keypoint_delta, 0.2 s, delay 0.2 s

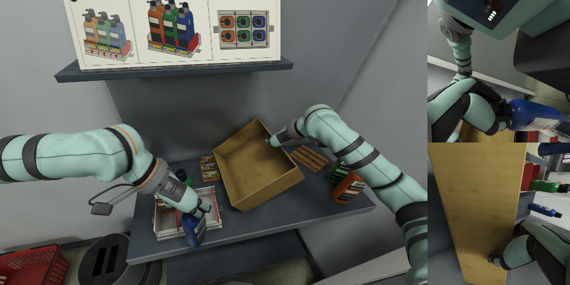R 233 405 475, 13 59 80, -84 49 -22, 0, tips 12 31 105, 20 42 104, 1 44 105. L -46 353 171, 11 97 23, -93 2 37, 23, tips 13 -21 104, 16 -57 105, 3 -57 105. Base. Head -11 38. Camera 1436, 1 67 74, 100 -1 0

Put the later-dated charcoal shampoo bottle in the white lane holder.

R542526510485511496482507496t504523490i496488493m503490494 L500499499515499495486499507t503462481i500527488m501514493 B500500500
